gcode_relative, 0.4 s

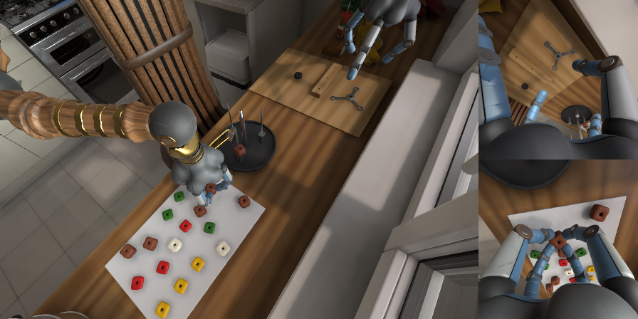R 617 -240 66, 0 0 -100, 73 -69 0, 27, tips 0 -23 178, 24 0 177, 0 23 177, -23 0 178. L 675 367 198, 0 0 -100, 98 20 0, 81, tips 0 51 179, 143 0 160, 0 -50 179, -144 0 160. Camera 904 -294 637, -44 26 -86, 66 74 -11

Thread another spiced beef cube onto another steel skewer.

T1 G91 G1 X7.2 Y49.4 Z77.2 A0.1 B-0.1 C-8.8 S11.4
T1 M100 (thumb) 0.0 1.4 -0.9
T1 M100 (index) -1.5 0.1 0.1
T1 M100 (middle) -0.1 -1.6 -0.5
T1 M100 (ring) 1.0 0.4 -0.7
T2 G91 G1 X0.0 Y0.0 Z0.0 A0.0 B0.0 C0.0 S81.8
